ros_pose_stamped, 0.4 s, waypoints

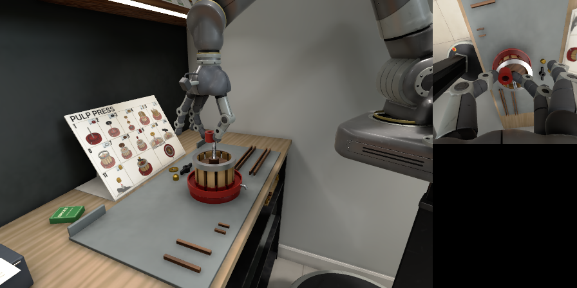R 393 389 231, 0 1 -100, 98 19 0, 25, tips 0 -24 176, 30 94 176, 0 24 177, -30 95 176. Base. Camera -89 778 429, 71 -61 -35, -65 -76 -2
pose: {position: {x: 0.3932, y: 0.3895, z: 0.2314}, orientation: {x: -0.636, y: -0.772, z: -0.004, w: 0.003}}
gripper: {position: 0.0249}
thumb: {thumb_x: 0.0000, thumb_y: -0.0245, thumb_z: 0.1755}
index: {index_x: 0.0303, index_y: 0.0943, index_z: 0.1762}
middle: {middle_x: 0.0000, middle_y: 0.0237, middle_z: 0.1775}
ring: {ring_x: -0.0303, ring_y: 0.0950, ring_z: 0.1762}
base: {forward: 0.0000, left: 0.0000, turn_left: 0.000}

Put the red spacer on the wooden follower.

pose: {position: {x: 0.4393, y: 0.3404, z: 0.2403}, orientation: {x: -0.645, y: -0.764, z: 0.001, w: 0.002}}
gripper: {position: 0.0099}
thumb: {thumb_x: 0.0000, thumb_y: -0.0156, thumb_z: 0.1722}
index: {index_x: 0.0303, index_y: 0.0941, index_z: 0.1762}
middle: {middle_x: 0.0000, middle_y: 0.0110, middle_z: 0.1731}
ring: {ring_x: -0.0303, ring_y: 0.0958, ring_z: 0.1757}
base: {forward: -0.0001, left: 0.0000, turn_left: 0.000}
